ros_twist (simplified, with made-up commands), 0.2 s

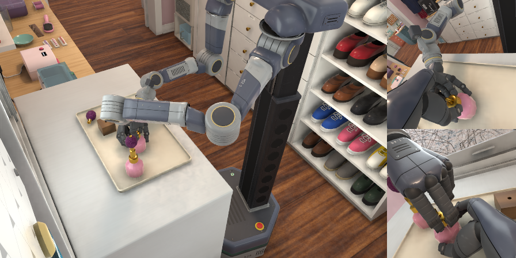R 511 126 34, -3 84 -55, 100 4 1, 51, tips 17 13 124, 25 79 126, 7 78 125, -10 44 56, -22 42 51. L 507 133 79, -1 0 -100, 47 89 0, 19, tips 20 -29 124, 24 -62 125, 5 -64 125, -10 -42 56, -22 -42 51. Base. Camera 623 983 936, -25 -67 -70, -95 32 3

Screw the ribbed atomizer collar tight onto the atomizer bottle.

right_twist: {linear: {x: 0.000, y: 0.000, z: 0.000}, angular: {x: 0.00, y: 0.00, z: 0.00}}
right_gripper: {position: 0.036}
right_thumb: {thumb_x: 0.000, thumb_y: 0.000, thumb_z: 0.000}
right_index: {index_x: 0.000, index_y: 0.000, index_z: 0.000}
right_middle: {middle_x: 0.000, middle_y: 0.000, middle_z: 0.000}
right_ring: {ring_x: 0.000, ring_y: 0.000, ring_z: 0.000}
right_little: {little_x: 0.000, little_y: 0.000, little_z: 0.000}
left_twist: {linear: {x: 0.002, y: 0.001, z: 0.001}, angular: {x: -0.01, y: 0.01, z: -0.14}}
left_gripper: {position: 0.004}
left_thumb: {thumb_x: -0.007, thumb_y: 0.002, thumb_z: 0.000}
left_index: {index_x: 0.000, index_y: 0.000, index_z: 0.000}
left_middle: {middle_x: 0.000, middle_y: 0.000, middle_z: 0.000}
left_ring: {ring_x: 0.000, ring_y: 0.000, ring_z: 0.000}
left_little: {little_x: 0.000, little_y: 0.000, little_z: 0.000}
cmd_vel: {linear: {x: 0.000, y: 0.000}, angular: {z: 0.00}}
